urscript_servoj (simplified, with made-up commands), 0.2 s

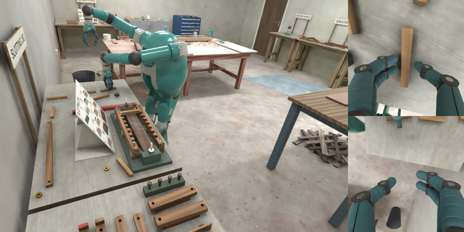R joints 102 93 -72 103 112 -102 41, 398 -372 323, 0 1 -100, 100 -9 0, 38, tips 0 -28 145, 12 27 147, -12 27 147. L joints 93 -1 -81 62 -96 82 -10, 392 -170 30, 0 3 -100, -3 -100 -3, 30, tips 0 24 145, 12 -23 147, -12 -23 147. Torso joints 483. Base. Camera 1143 1280 721, -63 -59 -51, -71 70 8
right: servoj([1.7871, 1.6228, -1.2609, 1.7967, 1.9504, -1.7786, 0.7084])
right: rq_move(179)
right: set_thumb([0.000, -0.028, 0.145])
right: set_index([0.012, 0.027, 0.147])
right: set_middle([-0.012, 0.027, 0.147])
left: servoj([1.6306, -0.0128, -1.4214, 1.0891, -1.6783, 1.4252, -0.1727])
left: rq_move(195)
left: set_thumb([0.000, 0.024, 0.145])
left: set_index([0.012, -0.023, 0.147])
left: set_middle([-0.012, -0.023, 0.147])
set_torso([0.483])
set_base([0.000, 0.000, 0.0000])

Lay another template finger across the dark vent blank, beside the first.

right: set_thumb([0.000, -0.027, 0.145])
right: set_middle([-0.012, 0.028, 0.147])
left: servoj([1.6196, -0.0192, -1.4309, 1.0793, -1.6858, 1.4131, -0.1758])
left: rq_move(213)
left: set_thumb([0.000, 0.021, 0.145])
left: set_index([0.012, -0.018, 0.147])
left: set_middle([-0.012, -0.018, 0.147])
set_base([0.000, 0.000, 0.0002])
